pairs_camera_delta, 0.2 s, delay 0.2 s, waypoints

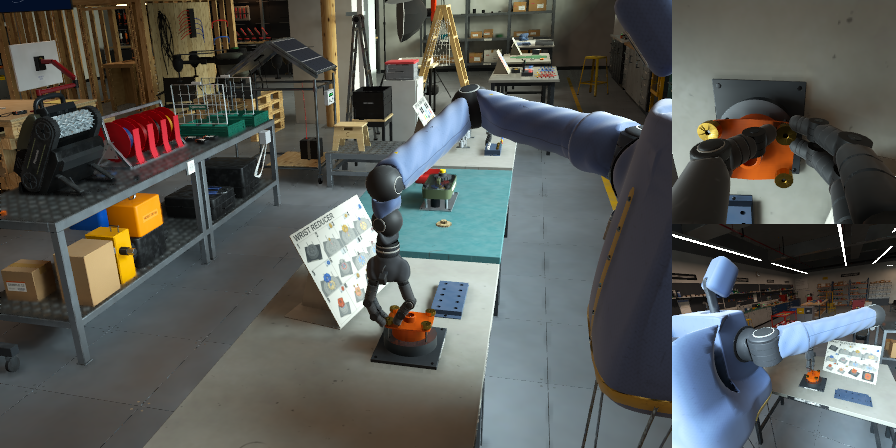R 139 240 1601, 5 94 34, -95 -6 32, 15, tips 0 -21 177, 15 16 178, -15 18 179. Base. Camera 871, -5 -94 -33

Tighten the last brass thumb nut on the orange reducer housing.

position x=-1 y=-1 z=+1 rotation rx=+0.0 ry=-0.1 rz=+0.1 grip=+11 thumb thumb_x=+0 thumb_y=-6 thumb_z=+0 index index_x=+0 index_y=+7 index_z=+0 middle middle_x=+0 middle_y=+6 middle_z=+0 | base forward=+0 left=+0 turn_left=+0.0
